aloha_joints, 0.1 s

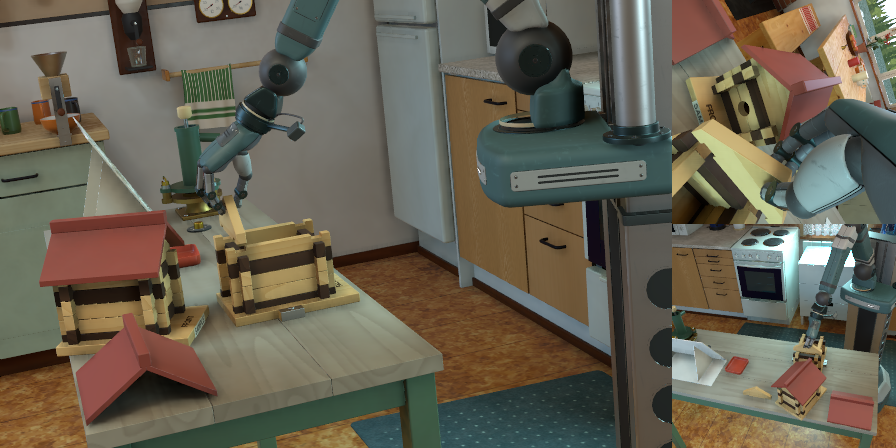R joints 1 23 125 -7 -32, 578 -14 189, 10 -32 -94, 91 41 -4, 11, tips 15 34 124, 24 61 125, 6 60 125. Torso joints 657. Base. Camera 165 1603 550, 14 -96 -24, -99 -12 -11
[0.017, 0.402, 2.175, -0.124, -0.562, 0.12, 0.015, 0.034, 0.124, 0.024, 0.061, 0.125, 0.006, 0.060, 0.125, 0.657, 0.000, 0.000, 0.000]

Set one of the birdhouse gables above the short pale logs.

[0.017, 0.412, 2.167, -0.121, -0.573, 0.00, 0.016, 0.046, 0.120, 0.023, 0.055, 0.123, 0.006, 0.054, 0.122, 0.657, 0.000, 0.000, 0.000]
